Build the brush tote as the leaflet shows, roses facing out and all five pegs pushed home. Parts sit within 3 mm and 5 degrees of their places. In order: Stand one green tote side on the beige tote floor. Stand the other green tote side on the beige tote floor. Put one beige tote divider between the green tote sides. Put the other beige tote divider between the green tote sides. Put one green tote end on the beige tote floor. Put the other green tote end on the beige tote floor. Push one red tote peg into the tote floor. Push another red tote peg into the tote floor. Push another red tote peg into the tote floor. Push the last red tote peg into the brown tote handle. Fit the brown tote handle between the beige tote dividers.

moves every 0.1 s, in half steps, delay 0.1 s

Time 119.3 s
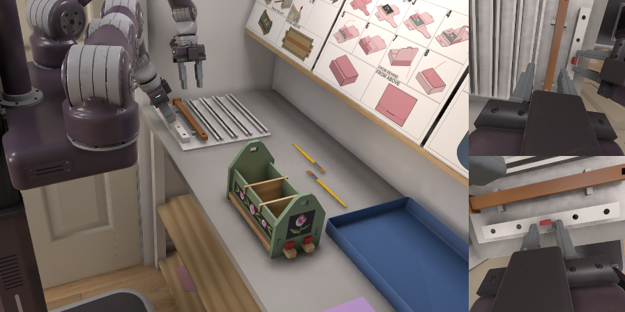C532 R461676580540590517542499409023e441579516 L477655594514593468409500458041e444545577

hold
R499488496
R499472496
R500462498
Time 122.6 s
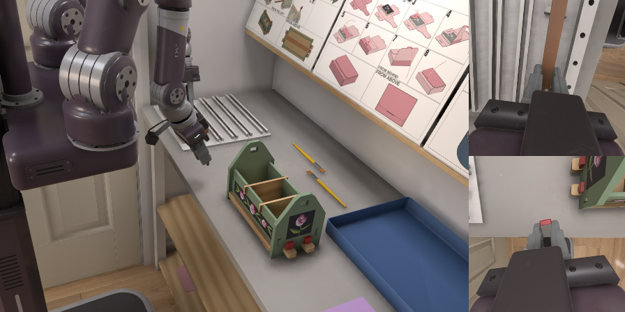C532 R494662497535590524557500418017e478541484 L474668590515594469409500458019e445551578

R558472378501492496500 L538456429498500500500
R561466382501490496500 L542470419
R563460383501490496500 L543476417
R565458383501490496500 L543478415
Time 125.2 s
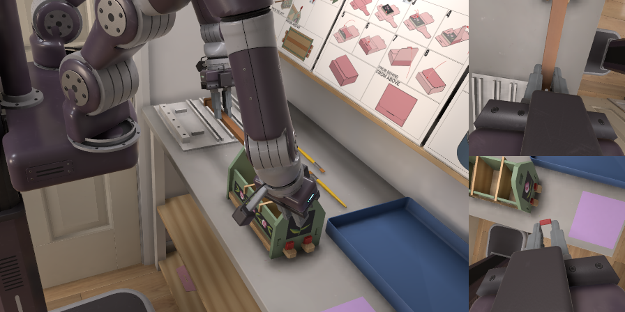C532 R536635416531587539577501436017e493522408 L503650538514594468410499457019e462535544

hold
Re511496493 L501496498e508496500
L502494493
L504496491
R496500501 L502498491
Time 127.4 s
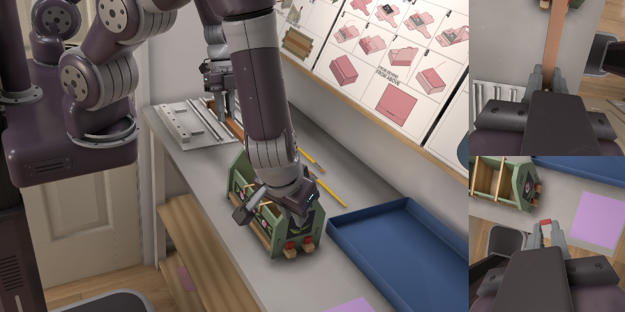C532 R536635416531587539577501436017e494521407 L505650532514594468410499457019e464535541

L521498451
L522498447
L522498447
L522498447
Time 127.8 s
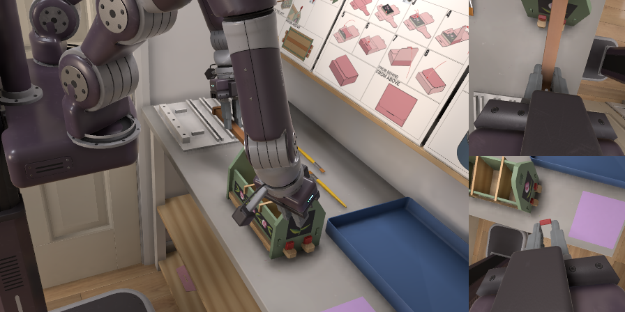C532 R536635415531587539577501436017e494521407 L510650522514594469410499457019e467535534

L524498447
L524498447
L522498447
L521498451
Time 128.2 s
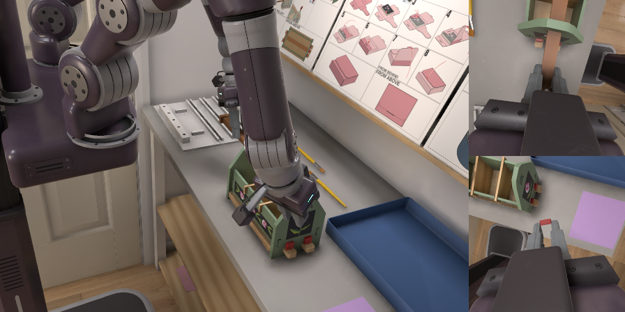C532 R536635416531587539577501436017e494521407 L515650510514594469410499457019e469537527

L518498458
L513498468
L507498480
L502498491500500498500
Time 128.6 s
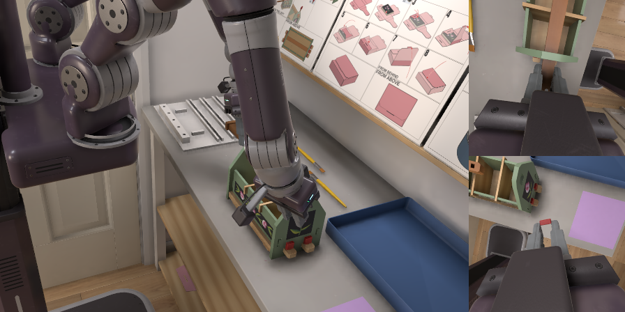C532 R536635415531587539577501436017e494521407 L519650502514594469410499457019e471539521

hold
hold
hold
hold
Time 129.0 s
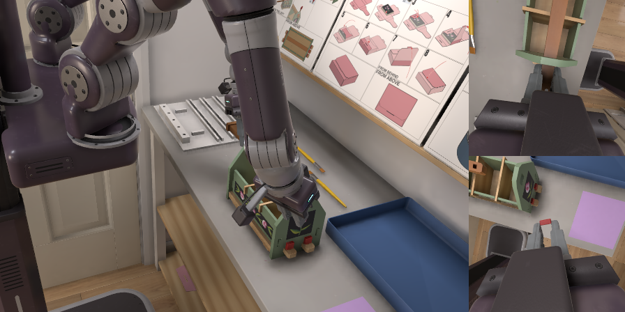C532 R536635416531587539577501436017e494521407 L519650501514594469410499457019e471539520

L498498500500500500517
hold
hold
hold
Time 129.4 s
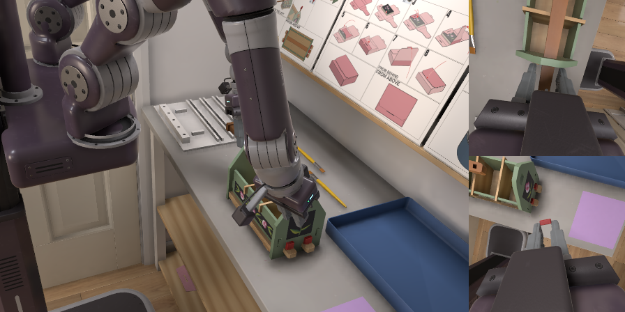C532 R536635416531587539577501436017e494521407 L520650501514594469410499457036e471539520

L496496501
L496486501
L498474500
L498460500
L499454496
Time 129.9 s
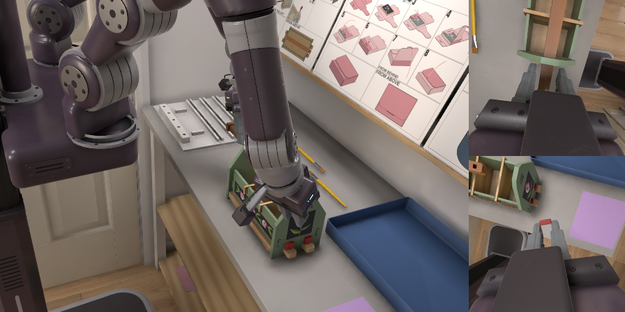C532 R536635416531587539577501436017e494521407 L520647501514594469410499457036e470537520

L511460470495500497500
L526470440488500495500
L537486418484500494500
L540504412482500492500
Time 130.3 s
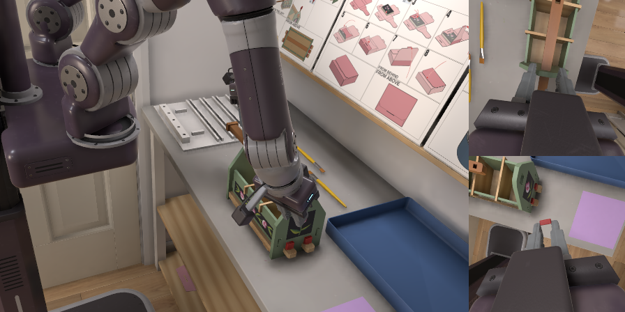C532 R536635415531587539577501436017e494521407 L525639491517591463410499457036e468534516

L534526423484500492500
L525544442486500493500
L513548468
L504542491
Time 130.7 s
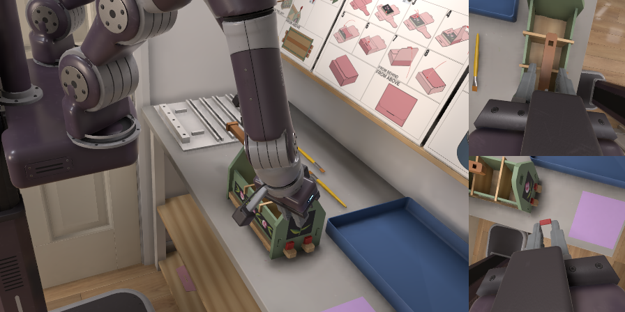C532 R536635415531587539577501436017e494521408 L530646478520587455410499457036e472542511

L498524500
hold
L498498500
hold
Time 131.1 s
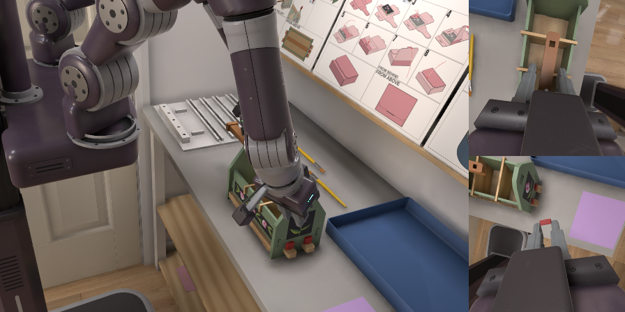C532 R536635416531587539577501436017e494521408 L531651478520587454410499457036e474547511

L498498500500500500464
hold
hold
hold
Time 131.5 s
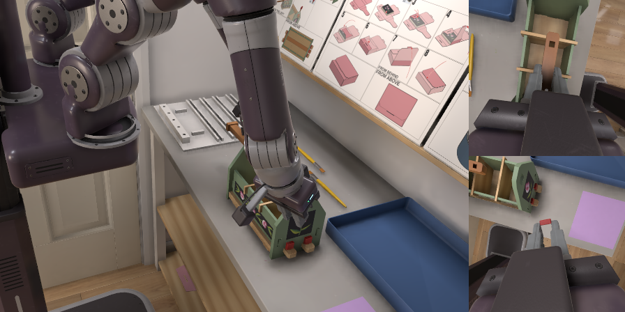C532 R536635416531587539577501436017e494521407 L531651478520587454410499457019e474547511

L498498499
L503498487
L510498473
L515498461
L520496456
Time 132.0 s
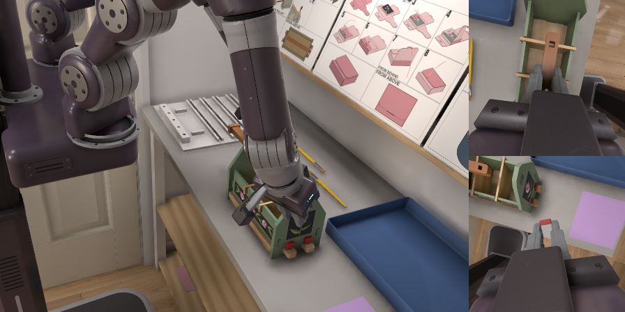C532 R536635416531587539577501436017e494521407 L532651474520587455410499457019e475548509

L519498452500500498500
L517498454
L514496464
L510496475
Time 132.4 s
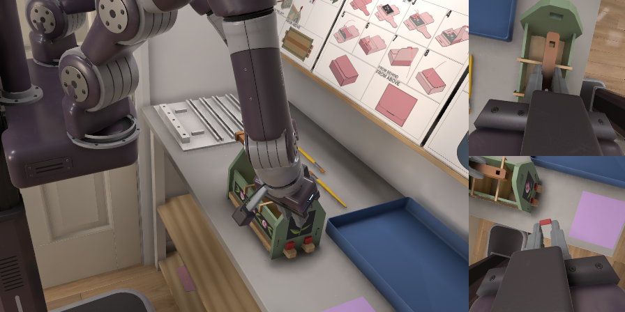C532 R536635415531587539577501436017e494521408 L537651463520587455409499458019e476552502

L505496488
hold
hold
L496498501
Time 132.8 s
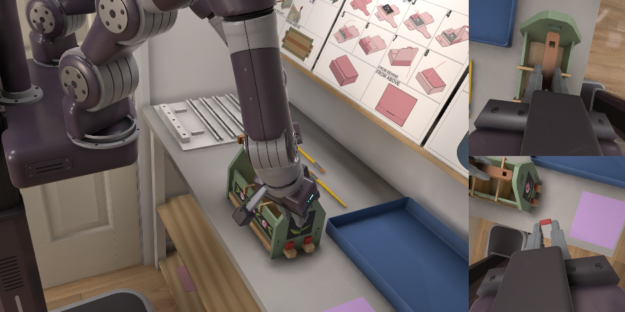C532 R536635416531587539577501436017e494521408 L538651462521587454410499457019e476553501

hold
R498498500500498500500
R502500508500490500500 L499496496
R506502517500478500500 L502496491
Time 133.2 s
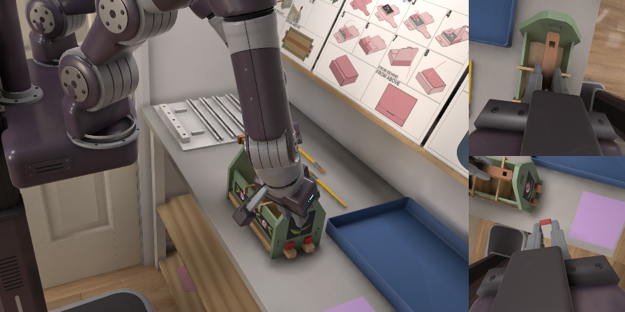C532 R537635416530587540579501438017e494521408 L538651461521587455410499457019e476553501

R516504529498460500500 L503496489
R524506539496444499500 L502496491
R528510547494432500500 L500498494
R529510550496424499500
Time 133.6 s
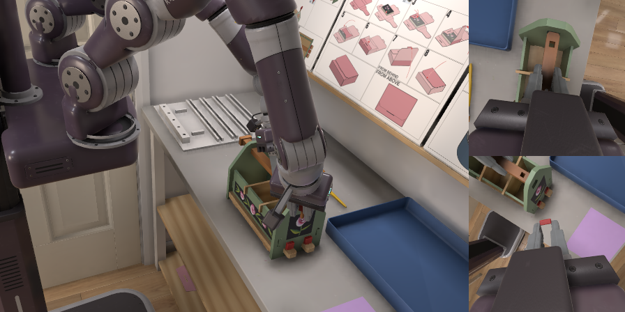C532 R541636422516588545594500466017e499524410 L539650459521587454410499457019e476554500

R531510550496424499500 L498500499
R530510546496426499500 L498500499
R524508539495436497500 L498498499
R520506532497448497500 L498496499
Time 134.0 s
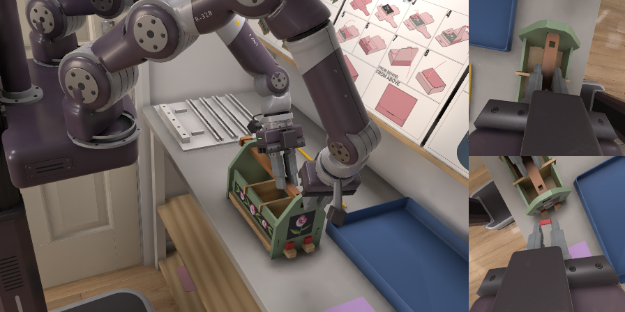C532 R547639432490589544598501520017e510532417 L539651459521587455410499457019e476555500

R514504521500466498500 L499496496
R507502511500482498500 L499496496
R501500504500492498500 L499498496
L499498496
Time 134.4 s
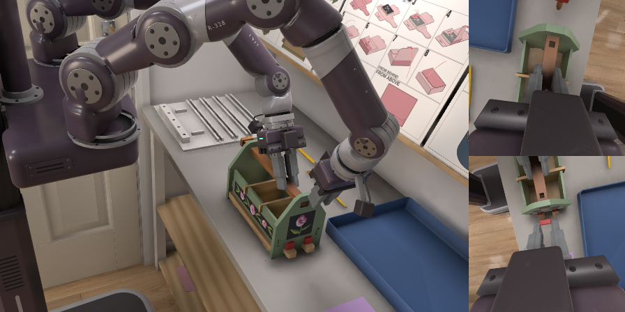C532 R550640435482590540591500541017e514537422 L540650458520587455410499457019e476555499

hold
hold
hold
R493498512
R487500522 L498498499
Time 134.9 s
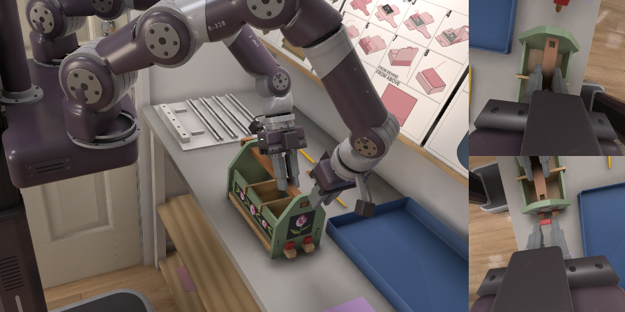C532 R550640436482590540591499542017e514537422 L540651457521587455410499457019e476555499

R484500527 L501498489
R486500526 L506498482
R492498516 L508498475
L509498477500500500500
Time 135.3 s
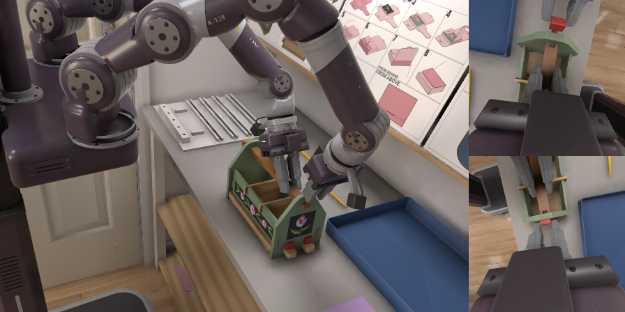C532 R548641441482590540591499542017e514536425 L541651455520587455409499457019e476557498

R496498501 L503498487
L499498496
hold
hold
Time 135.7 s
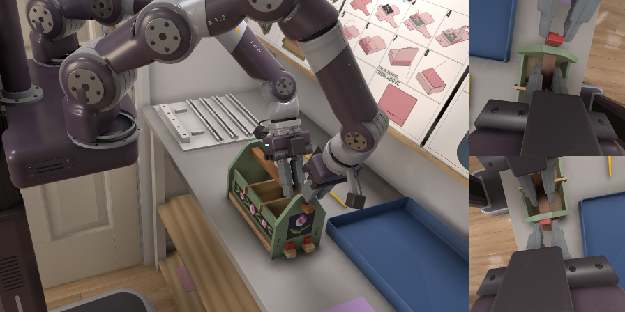C532 R548641441482590540591499542017e514536425 L542651452520587455410499457019e477559496

R498498499500496500500
R499500496502492500500
R500504498
R498508500
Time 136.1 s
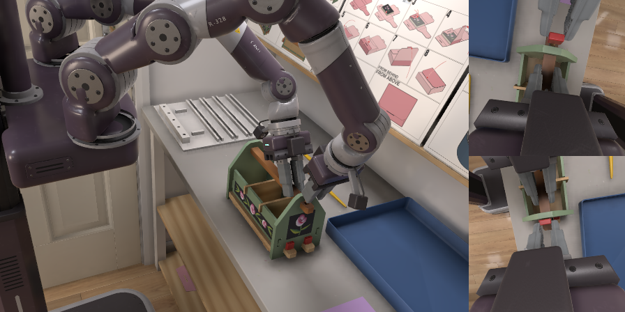C532 R548641440481589540589499545017e514536425 L542651452520587455410499457019e477559496

R498510500
R496514501
R496514501
R498512500
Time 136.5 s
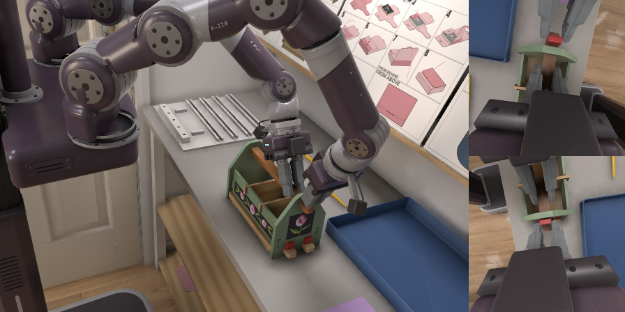C532 R548644440481589540589499545017e515538424 L542651452520587454410499457019e477559496

R498508500 L496498501
R498506500
hold
R496500501
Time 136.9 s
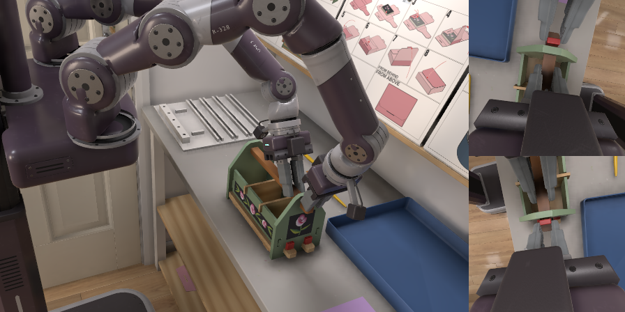C532 R548646440481589540589499545017e516540424 L542651452520587455410499457019e477559496

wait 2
R497498503500500500513 L496498501500500500515
hold
R498498500
hold
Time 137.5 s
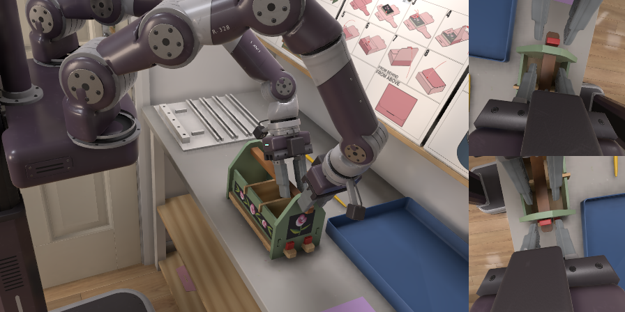C532 R548646441481589540589499545030e516540424 L542651452520587455410499457034e477559496

R500488492 L496484501
R503468479 L496460501
R503448454 L482434502
R497432429498500500500 L458412504
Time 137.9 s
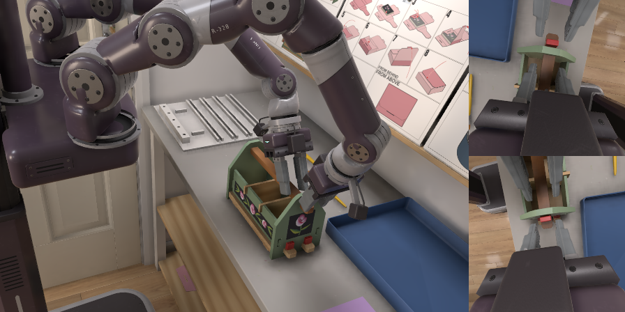C532 R549644439481589540589499545030e515539423 L542647452520587455410499457034e476556496

R490428418 L437406505
R488432420 L427414506
R488448435500500500500 L434432506
R491464455 L451454504
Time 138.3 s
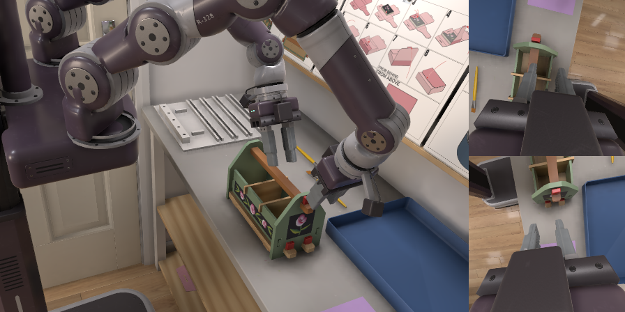C532 R548630423481590540589499545030e509532416 L532629453521586454410499457034e467537498

R496480474 L472474503
hold
hold
R496496501
